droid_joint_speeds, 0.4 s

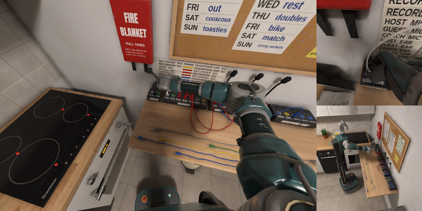R joints 75 32 -96 81 40 -45 113, 698 -38 996, 20 54 -82, 88 -47 -10, 2, tips 18 35 124, 16 59 125, 6 45 63, -11 44 55, -22 42 50. Torso joints 822. Base. Head -7 52. Camera 129 -12 1537, 62 -7 -78, -12 -99 0

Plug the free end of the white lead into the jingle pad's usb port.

[-0.01, -0.01, 0.00, -0.02, 0.00, 0.01, 0.00, 1.00, 0.000, 0.000, 0.000, 0.000, 0.000, 0.000, 0.000, 0.000, 0.000, 0.000, 0.000, 0.000, 0.000, 0.000, 0.000, 0.000, 0.000, 0.000, 0.000, 0.00, 0.00]
